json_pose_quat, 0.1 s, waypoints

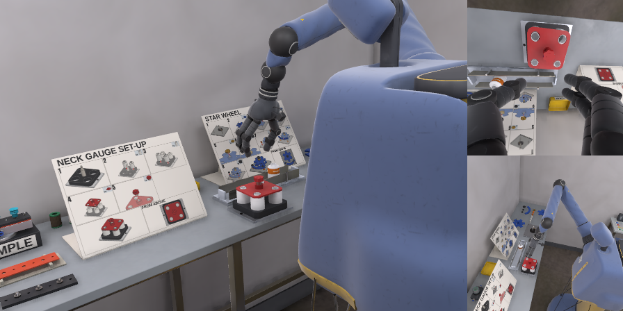R 602 -85 211, 26 9 -96, 0 100 9, 69, tips 0 -47 176, 15 45 178, -15 45 178. Base. Camera -525 840 629, 77 -57 -29, -61 -79 -6
{"arm": {"position": [0.602, -0.085, 0.211], "rotation": [0.132, 0.006, 0.990, 0.044], "gripper": 0.069, "thumb": [0.000, -0.047, 0.176], "index": [0.015, 0.045, 0.178], "middle": [-0.015, 0.045, 0.178]}, "base": [0.000, 0.000, 0.000]}

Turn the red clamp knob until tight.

{"arm": {"position": [0.614, -0.091, 0.237], "rotation": [0.199, 0.006, 0.978, 0.066], "gripper": 0.070, "index": [0.015, 0.046, 0.178]}}
